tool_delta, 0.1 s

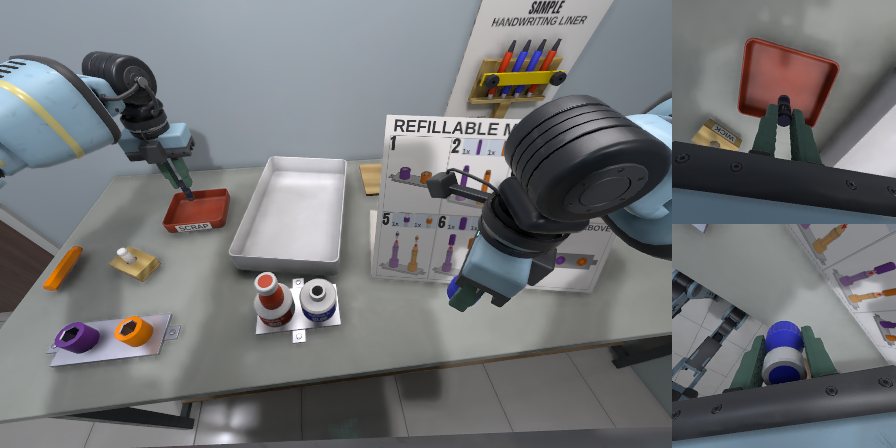R 178 316 161, 1 100 1, 57 -1 82, 39. L -344 355 439, 0 100 0, 98 0 18, 15. Base. Camera 1245, 0 75 66, 100 0 0

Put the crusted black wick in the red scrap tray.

R500500500500500500491 L501499502500500500494 B500500500
